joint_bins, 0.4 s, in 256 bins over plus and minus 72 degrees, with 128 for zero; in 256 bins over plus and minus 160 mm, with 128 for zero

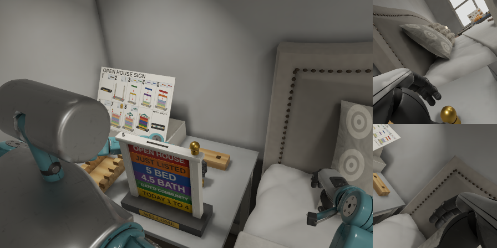R joints 36 51 15 101 79 -81 -23, 537 -404 1036, 32 19 -93, 79 48 37, 49, tips 15 15 124, 24 78 125, 7 78 126. L joints 64 25 -70 55 122 -35 -62, 623 70 775, 6 -43 -90, -56 73 -39, 41, tips 15 -19 124, 24 -75 126, 7 -75 126. Torso joints 252. Base. Camera -51 -478 1613, 63 55 -55, 63 -78 -6

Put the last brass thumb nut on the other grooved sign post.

128 128 128 128 128 128 128 130 128 128 128 128 128 128 128 128 128 125 119 133 114 129 125 117 110 128 128 128 128 128 128 128 128 128 128 128 128 128
